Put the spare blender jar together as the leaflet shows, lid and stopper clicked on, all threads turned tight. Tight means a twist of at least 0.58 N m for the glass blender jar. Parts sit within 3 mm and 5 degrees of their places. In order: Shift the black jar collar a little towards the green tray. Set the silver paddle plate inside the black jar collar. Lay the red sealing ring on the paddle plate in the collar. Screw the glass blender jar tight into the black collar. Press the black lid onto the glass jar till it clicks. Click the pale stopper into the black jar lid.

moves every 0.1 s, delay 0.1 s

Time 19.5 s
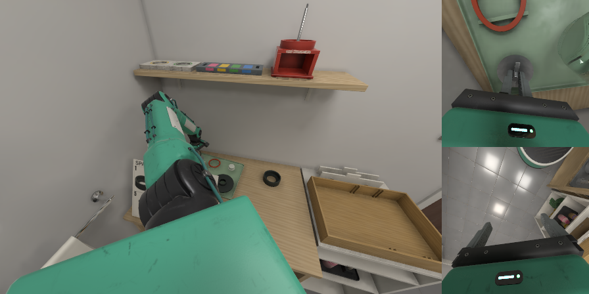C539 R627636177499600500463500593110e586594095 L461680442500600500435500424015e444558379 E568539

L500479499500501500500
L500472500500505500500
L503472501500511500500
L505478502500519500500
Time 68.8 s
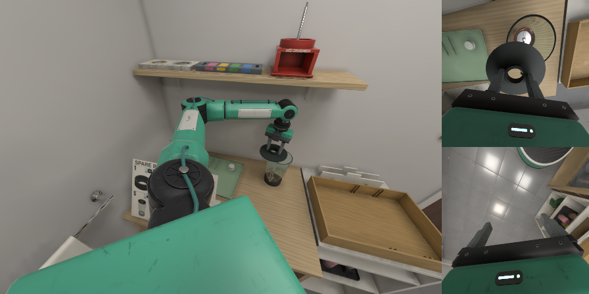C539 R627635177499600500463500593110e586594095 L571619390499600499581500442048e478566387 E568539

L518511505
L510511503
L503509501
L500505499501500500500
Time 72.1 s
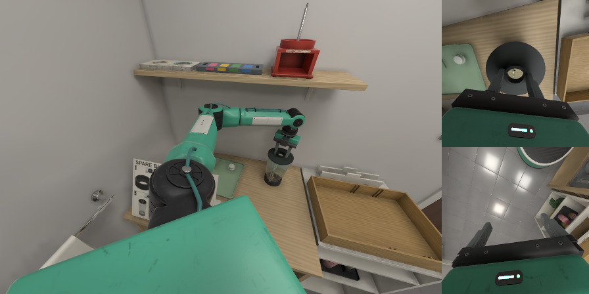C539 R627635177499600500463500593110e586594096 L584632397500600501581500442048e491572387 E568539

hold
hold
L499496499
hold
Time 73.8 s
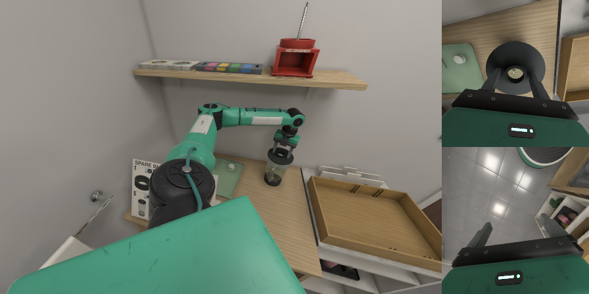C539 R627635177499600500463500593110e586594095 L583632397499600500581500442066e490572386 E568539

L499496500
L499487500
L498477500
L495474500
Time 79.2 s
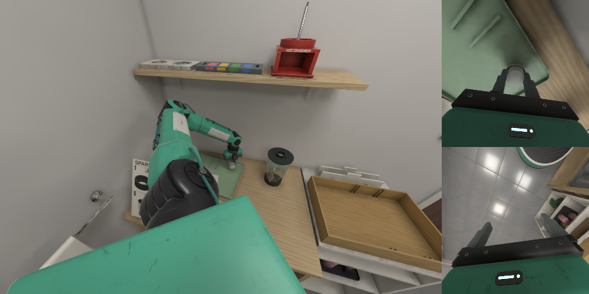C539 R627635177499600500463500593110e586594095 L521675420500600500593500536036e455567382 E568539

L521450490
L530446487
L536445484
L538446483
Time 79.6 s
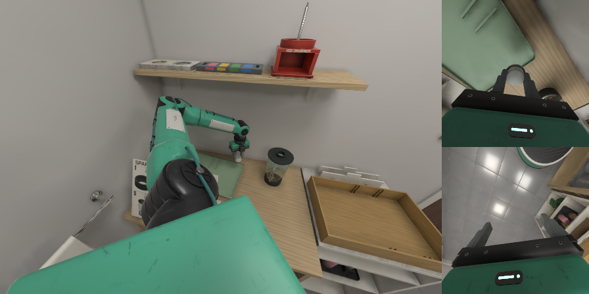C539 R627635177499600500463500593110e586594095 L531655415500600500593500536036e452563382 E568539

L541448482
L542451482e524504507
L541456484e528503508
L540461484
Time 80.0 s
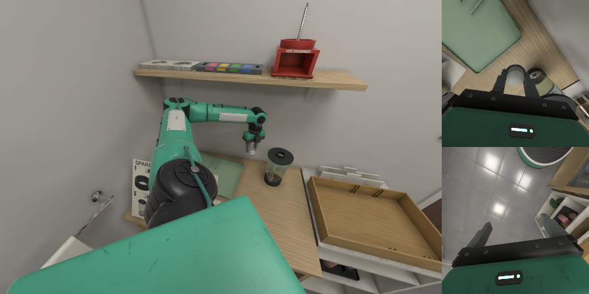C539 R627636177499600500463500593110e586594095 L548634408500600500593500536036e458565383 E568539

L542468484
L545474484
L545481485
L543487485
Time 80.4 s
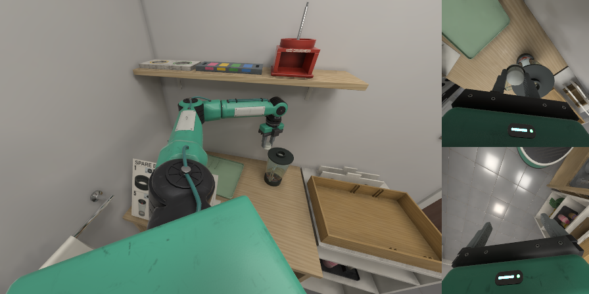C539 R627635177499600500463500593110e586594095 L567621402500600500593501536036e472566386 E568539

L537492487
L529497490
L519503493
L511507496
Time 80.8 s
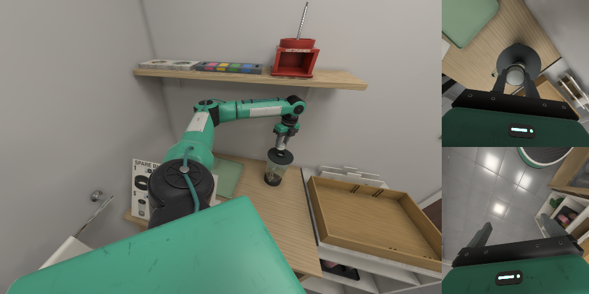C539 R627635177499600500463500593110e586594095 L581618398499600500593501536036e487568386 E568539

L504507498
L501505499
hold
L499500499
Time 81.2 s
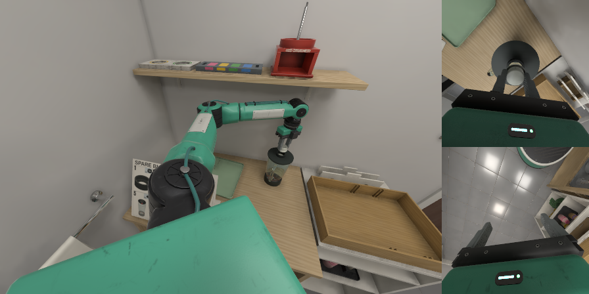C539 R627635177499600500463500593110e586594095 L583621397500600500593500536036e490569386 E568539

hold
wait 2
L499507499
L499515499
L500516499
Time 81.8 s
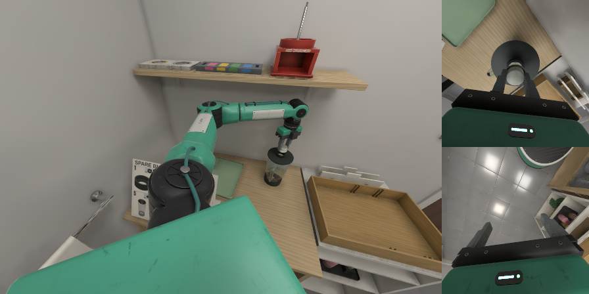C539 R627635177499600500463500593110e586594095 L583622397500600500593500536036e490570386 E568539

L500512499
L499508499
L499505499e502499500
L499507499
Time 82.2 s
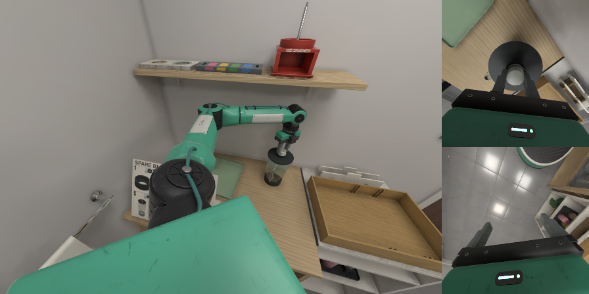C539 R627635177499600500463500593110e586594095 L584628397500600500593500536036e491572386 E568539

L499509499500500500500
L499510499
L499511499
L499511499
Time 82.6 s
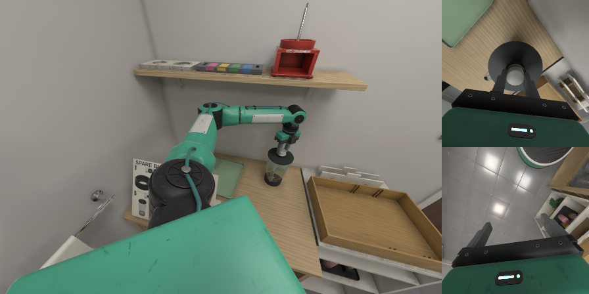C539 R627635177499600500463500593110e586594096 L584628398500600500593500536036e491571387 E568539

L499511499500500500500
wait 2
L499504499
L499498499
L499496499
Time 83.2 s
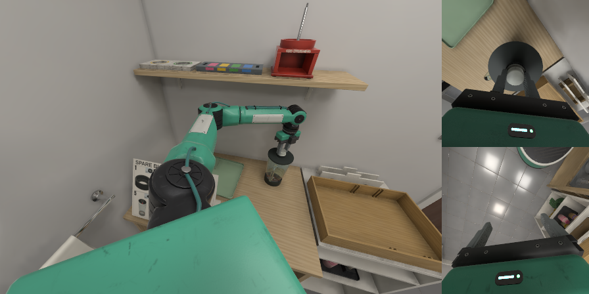C539 R627635177499600500463500593110e586594095 L584628397500600500593500536036e491571386 E568539

hold
hold
hold
hold
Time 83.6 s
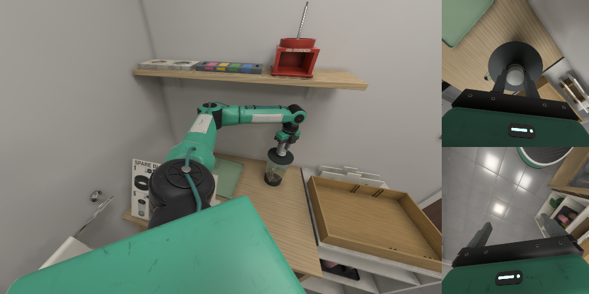C539 R627635177499600500463500593110e586594095 L583628397500600500593500536036e490571386 E568539

hold
L499498499
hold
hold
hold
L499499499
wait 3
L499499499500500500520
hold
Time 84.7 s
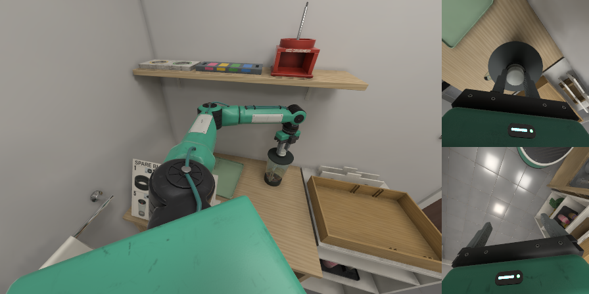C539 R627635177499600500463500593110e586594095 L583628397500600500593500536036e490571386 E568539

hold
hold
L499497499500500500524
L499488499
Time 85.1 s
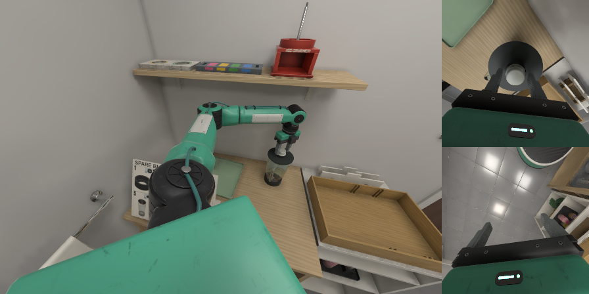C539 R627635177499600500463500593110e586594095 L583628397500600500593500536056e490571386 E568539

L499478498
L498473496
L495473491
L490478482
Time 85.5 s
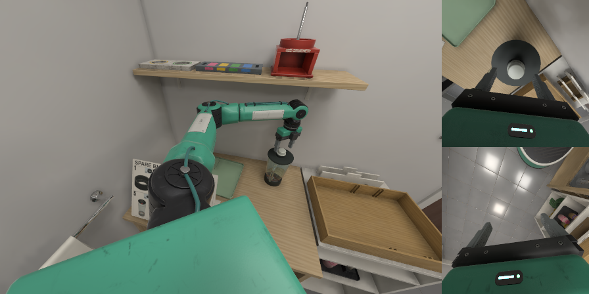C539 R627635177499600500463500593110e586594095 L583621396500600500593500536080e490569386 E568539

L486484475
L485490474
L487494477
L490498483
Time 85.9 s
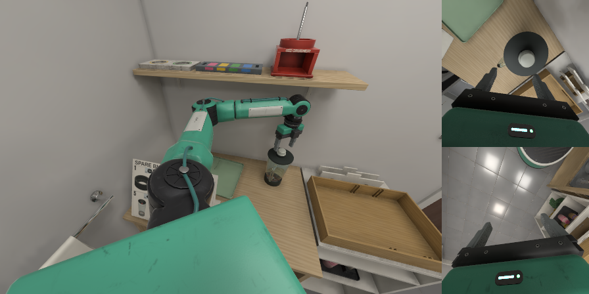C539 R627635177499600500463500593110e586594095 L579614388500600500593500536080e485567387 E568539

L493499488
L496499491
L497499494
hold
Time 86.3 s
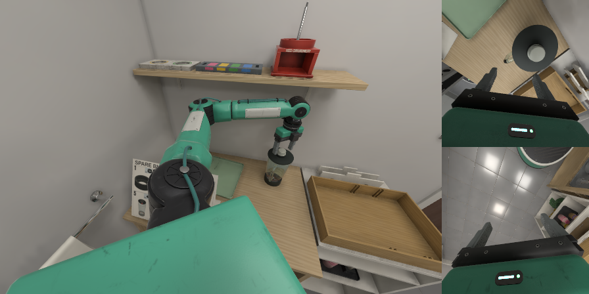C539 R627635177499600500463500593110e586594095 L576613382500600500593500536080e482567387 E568539

L498499499
hold
hold
hold
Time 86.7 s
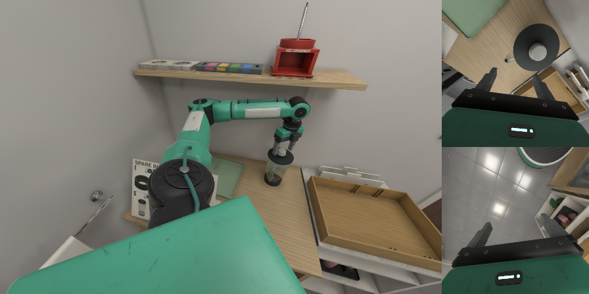C539 R627635177499600500463500593110e586594095 L575613381500600500593500536080e482567387 E568539

hold
hold
hold
hold
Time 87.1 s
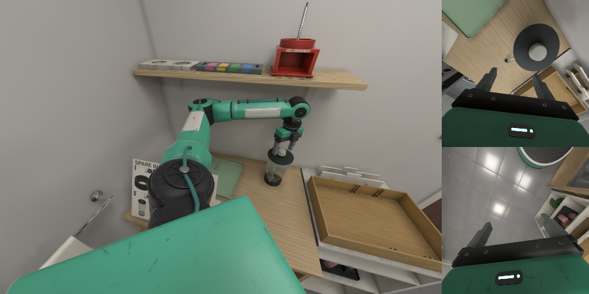C539 R627635177499600500463500593110e586594095 L575613381500600500593500536080e482567387 E568539

done
